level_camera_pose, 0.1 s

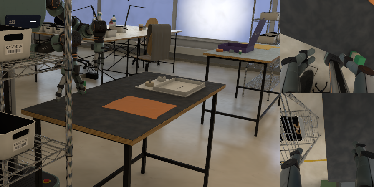R -279 410 1442, 0 100 0, 51 1 86, 126, tips 0 -75 146, 12 74 147, -12 74 147. L -228 402 2025, -1 100 0, -17 0 -99, 64, tips 0 41 145, 12 -40 147, -12 -40 147. Base. Camera 533, 1 26 96, 100 -5 0
R430603610500600500551501586126t500500500i500500500m500500500 L443601756499600500483500401064t500500500i500500500m500500500 B500500500

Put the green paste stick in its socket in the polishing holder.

R430603609500600500551500586126 L443600755500600500483500401064i500499500 B500496500
